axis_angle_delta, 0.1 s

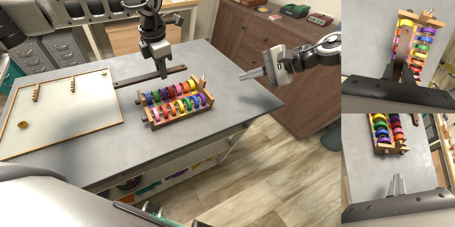R 577 -95 117, 17 72 -68, 56 50 67, 0. L 489 176 134, 9 -10 -99, -74 -67 0, 23. Base. Head 18 52. Camera 112 23 429, 59 19 -79, 31 -95 0

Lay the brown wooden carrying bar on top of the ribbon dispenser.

right position: 0.0 0.0 0.0
left position: 0.4 -5.3 0.1; rotation: -0.67 -0.22 -0.71 0.7; gripper: 0.0
base: 0.0 0.0 0.0
head: -0.1 0.0
